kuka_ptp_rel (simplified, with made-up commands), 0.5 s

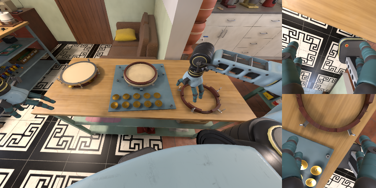R joints 91 89 -90 131 -98 99 32, 348 -370 136, -1 -21 -98, -98 -17 5, 112, tips 19 -66 131, 19 65 131, -19 66 131, -19 -66 131. L joints 113 73 -113 99 -84 88 -65, 461 387 151, 0 0 -100, 0 -100 0, 112, tips 19 66 131, 19 -66 131, -19 -66 131, -19 66 131. Torso joints 678. Base. Head -18 54. Camera 122 -22 548, 55 -18 -82, -30 -95 0

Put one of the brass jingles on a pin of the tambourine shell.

R: PTP_REL {A1 -30.11, A2 -20.21, A3 33.67, A4 -2.01, A5 0.25, A6 6.10, A7 -33.53}
L: PTP_REL {A1 -1.90, A2 0.40, A3 2.13, A4 0.32, A5 -0.65, A6 0.36, A7 0.19}
SET_torso({t1 1.7})
